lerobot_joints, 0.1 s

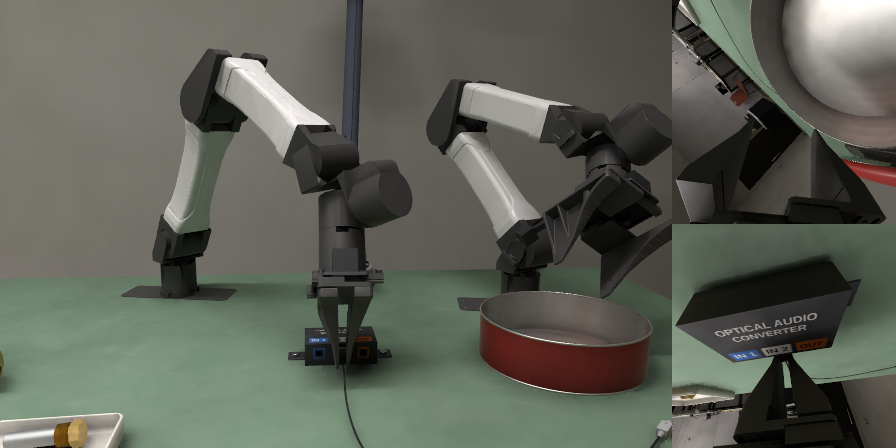R joints 53 29 93 36 110 38, 353 38 819, 49 8 -87, -19 98 -1, 9. L joints -39 -44 149 33 48 8, 282 329 917, 81 -20 -55, -19 79 -57, 75. Camera 969 119 1094, -98 -14 -17, -14 99 -1
{"right_j1.pos": 53.3, "right_j2.pos": 28.6, "right_j3.pos": 93.4, "right_j4.pos": 35.6, "right_j5.pos": 110.0, "right_j6.pos": 38.0, "right_grip.pos": 12, "left_j1.pos": -39.2, "left_j2.pos": -44.1, "left_j3.pos": 148.5, "left_j4.pos": 32.8, "left_j5.pos": 48.2, "left_j6.pos": 7.6, "left_grip.pos": 100}

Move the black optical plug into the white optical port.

{"right_j1.pos": 53.2, "right_j2.pos": 29.2, "right_j3.pos": 93.3, "right_j4.pos": 35.4, "right_j5.pos": 109.8, "right_j6.pos": 38.1, "right_grip.pos": 0, "left_j1.pos": -39.2, "left_j2.pos": -44.1, "left_j3.pos": 148.5, "left_j4.pos": 32.8, "left_j5.pos": 48.2, "left_j6.pos": 7.6, "left_grip.pos": 100}
